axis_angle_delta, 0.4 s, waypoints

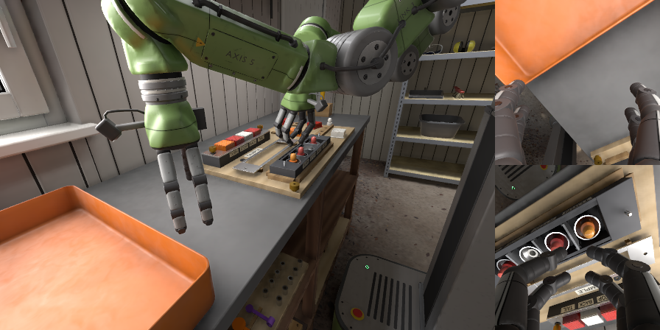R 393 206 952, 20 -7 -98, 45 89 2, 23, tips 18 -20 146, 18 19 146, -18 18 146, -18 -17 145. L 413 598 967, 0 0 -100, 83 -56 0, 126, tips 18 74 147, 18 -74 147, -18 -74 147, -18 74 147. Base. Camera 144 801 1152, 52 -75 -40, -83 -55 -6

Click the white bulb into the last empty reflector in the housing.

right position: 0.7 -15.1 0.2; rotation: -0.29 -0.36 -0.89 8.6; gripper: 2.4; thumb: 0.0 0.0 0.0; index: 0.0 0.1 0.0; middle: 0.0 0.2 0.1; ring: 0.0 -0.2 0.1
left position: 0.0 -0.1 0.0; rotation: 0.96 -0.28 -0.02 0.1
base: 0.0 0.0 0.0
